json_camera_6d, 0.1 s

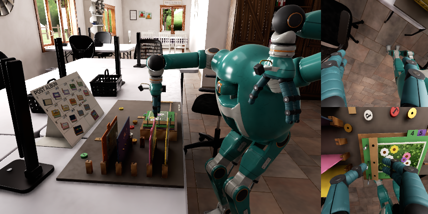R -21 23 1052, 0 93 36, 5 -36 93, 35, tips 0 -26 145, 12 25 147, -12 25 147. L 317 2 631, -1 94 35, -35 -34 87, 126, tips 0 75 145, 12 -74 147, -12 -74 147. Base. Camera 1275, 1 -94 -35
{"right": {"position": [-0.021, 0.023, 1.052], "rotation": [-0.999, -0.021, 0.043, 0.047, -0.356, 0.933], "gripper": 0.035, "thumb": [0.000, -0.026, 0.145], "index": [0.012, 0.025, 0.147], "middle": [-0.012, 0.025, 0.147]}, "left": {"position": [0.317, 0.002, 0.631], "rotation": [-0.936, 0.114, -0.333, -0.351, -0.335, 0.874], "gripper": 0.126, "thumb": [0.000, 0.075, 0.145], "index": [0.012, -0.074, 0.147], "middle": [-0.012, -0.074, 0.147]}, "base": [0.000, 0.000, 0.000]}

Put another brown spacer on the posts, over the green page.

{"right": {"position": [-0.022, 0.024, 1.052], "rotation": [-0.999, -0.022, 0.042, 0.047, -0.361, 0.931], "gripper": 0.035, "thumb": [0.000, -0.027, 0.145], "index": [0.012, 0.025, 0.147], "middle": [-0.012, 0.026, 0.147]}, "left": {"position": [0.317, 0.002, 0.631], "rotation": [-0.936, 0.114, -0.333, -0.351, -0.336, 0.874], "gripper": 0.126, "thumb": [0.000, 0.075, 0.145], "index": [0.012, -0.074, 0.147], "middle": [-0.012, -0.074, 0.147]}, "base": [0.000, 0.000, 0.000]}
